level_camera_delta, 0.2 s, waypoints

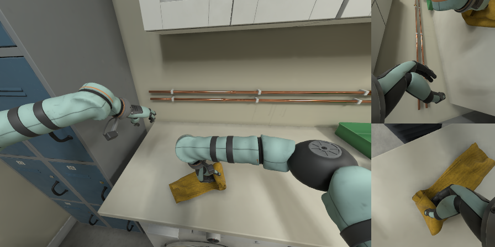R 104 442 296, 86 47 21, -46 88 -11, 7, tips 13 30 105, 18 50 106, 3 49 105. L -173 255 413, -21 81 54, -88 8 -46, 39, tips 12 -13 105, 18 -65 105, 3 -65 106. Base. Head 15 24. Camera 480, -2 54 84, 100 4 0

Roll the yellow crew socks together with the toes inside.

R494501497500498499493t500503499i500498499m500499500 L500500500500500500501t500500500i500501500m500500500 B500500500 E500500
